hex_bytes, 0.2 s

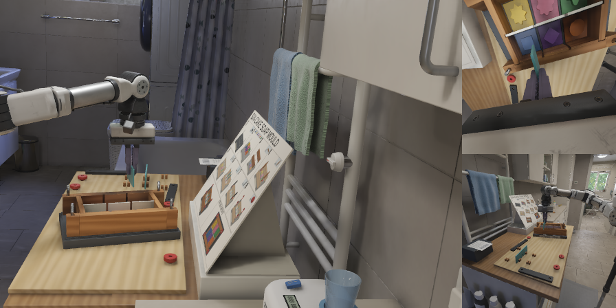R -236 402 1322, 0 100 0, -95 0 -30, 3. Camera 552, 2 25 97, 100 -7 0

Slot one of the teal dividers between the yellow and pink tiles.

A0A82B7F58037F879EFFF
